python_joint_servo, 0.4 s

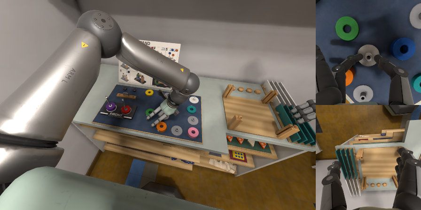R joints -20 129 12 96 -73 35 23, 473 -505 240, 0 0 -100, 0 100 0, 126, tips 0 -75 145, 23 74 147, 0 74 147, -23 74 147. L joints 108 0 -124 97 -71 2 -39, 533 57 39, 23 26 -94, 75 -66 -1, 25, tips 0 22 145, 23 -102 129, 0 -20 147, -23 -103 129. Torso joints 673. Base. Head 12 50. Camera 131 13 595, 63 13 -77, 20 -98 0
right.servo_j([-0.349, 2.257, 0.217, 1.682, -1.269, 0.608, 0.406])
right.gripper.move(0.126)
right.move_thumb(0.000, -0.075, 0.145)
right.move_index(0.023, 0.074, 0.147)
right.move_middle(0.000, 0.074, 0.147)
right.move_ring(-0.023, 0.074, 0.147)
left.servo_j([1.888, 0.008, -2.161, 1.686, -1.239, 0.036, -0.677])
left.gripper.move(0.025)
left.move_thumb(0.000, 0.022, 0.145)
left.move_index(0.023, -0.102, 0.129)
left.move_middle(0.000, -0.020, 0.147)
left.move_ring(-0.023, -0.103, 0.129)
torso.move(0.673)
base.move(0.000, 0.000, 0.000)
head.move(0.201, 0.873)

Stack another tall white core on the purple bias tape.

left.servo_j([1.880, 0.006, -2.165, 1.682, -1.235, 0.029, -0.676])
left.gripper.move(0.000)
left.move_thumb(0.000, 0.019, 0.145)
left.move_index(0.023, -0.103, 0.129)
left.move_middle(0.000, -0.011, 0.147)
head.move(0.199, 0.873)
